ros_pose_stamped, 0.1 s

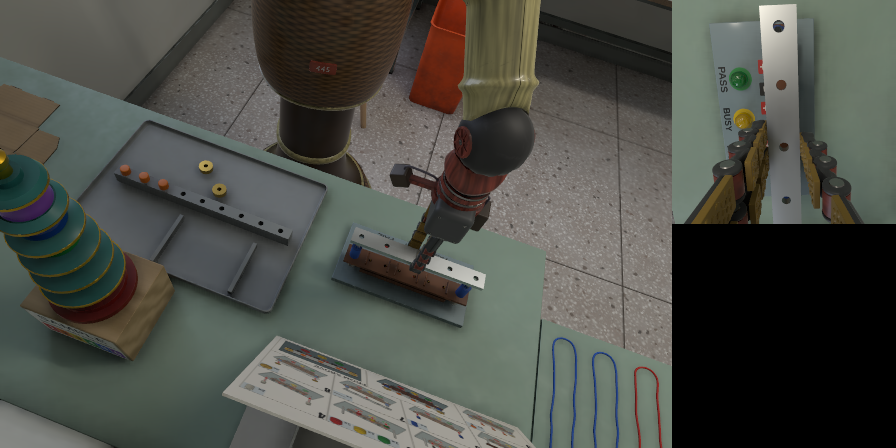R 664 198 126, 0 0 -100, 96 -27 0, 28. Base. Camera 1016 -1 743, -53 8 -84, -6 99 13
pose: {position: {x: 0.6641, y: 0.1977, z: 0.1257}, orientation: {x: -0.795, y: -0.606, z: 0.002, w: 0.001}}
gripper: {position: 0.0276}
base: {forward: 0.0000, left: 0.0000, turn_left: 0.000}

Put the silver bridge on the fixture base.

pose: {position: {x: 0.6632, y: 0.1970, z: 0.1211}, orientation: {x: -0.795, y: -0.606, z: 0.002, w: 0.001}}
gripper: {position: 0.0151}
base: {forward: 0.0001, left: 0.0000, turn_left: 0.000}
